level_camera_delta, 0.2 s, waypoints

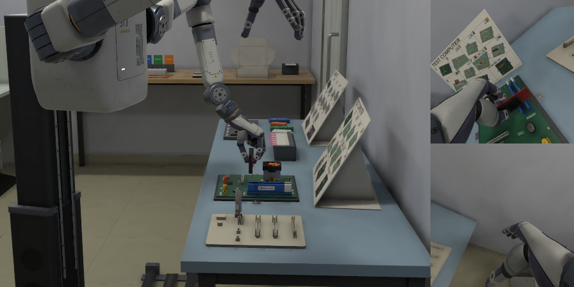R 122 95 1453, 0 100 0, 96 0 -29, 96, tips 15 -12 123, 21 106 124, 4 106 125, -13 107 122, -28 104 102. L 109 515 2004, 1 100 0, -100 1 6, 7, tips 15 -35 124, 24 -57 125, 7 -57 125, -10 -42 56, -22 -41 51. Base. Camera 1431, 0 23 97, 100 0 0

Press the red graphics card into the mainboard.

R500500500 L493499525499500497493t502483494i498507497m499508496r500500500l501501502 B500500500
